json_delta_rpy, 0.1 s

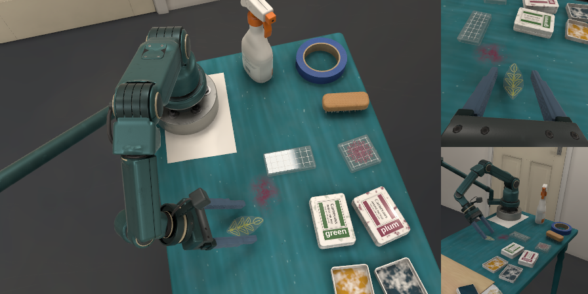R 261 -160 27, 48 59 -65, 77 -63 0, 60. Camera 433 -356 841, -33 33 -89, 82 56 -9

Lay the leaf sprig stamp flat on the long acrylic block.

{"arm": {"position": {"x": 0.2, "y": 0.0, "z": -2.3}}}
